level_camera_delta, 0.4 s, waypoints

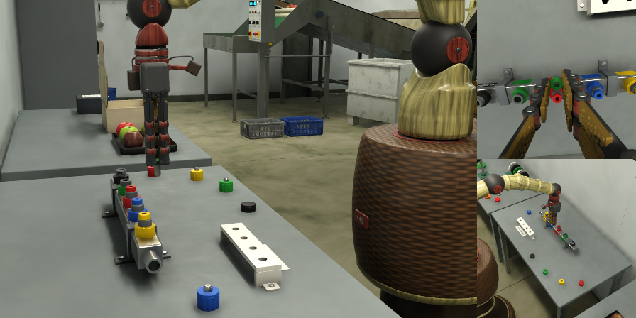R -161 257 1112, 2 100 0, 26 -1 -97, 17. Camera 1242, 0 23 97, 100 0 0

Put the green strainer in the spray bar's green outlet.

R432501559501513501494
